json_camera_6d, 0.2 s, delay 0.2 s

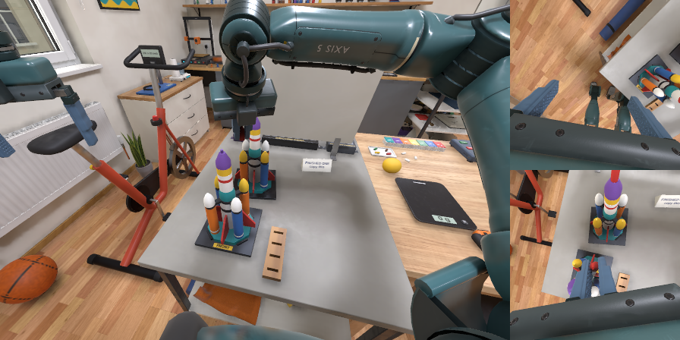R -29 -83 433, -8 45 89, 98 -14 16, 12. L -346 -46 324, 0 79 61, 95 -19 24, 110. Base. Camera 487, 0 -79 -62
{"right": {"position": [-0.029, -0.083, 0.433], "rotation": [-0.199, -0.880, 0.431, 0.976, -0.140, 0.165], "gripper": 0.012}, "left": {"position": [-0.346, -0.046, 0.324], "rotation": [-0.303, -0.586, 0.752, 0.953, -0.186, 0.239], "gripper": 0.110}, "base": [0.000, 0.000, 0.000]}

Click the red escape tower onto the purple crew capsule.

{"right": {"position": [-0.071, -0.065, 0.393], "rotation": [-0.256, -0.868, 0.426, 0.961, -0.180, 0.212], "gripper": 0.000}, "left": {"position": [-0.345, -0.046, 0.324], "rotation": [-0.303, -0.586, 0.751, 0.953, -0.186, 0.239], "gripper": 0.110}, "base": [0.000, 0.000, 0.000]}
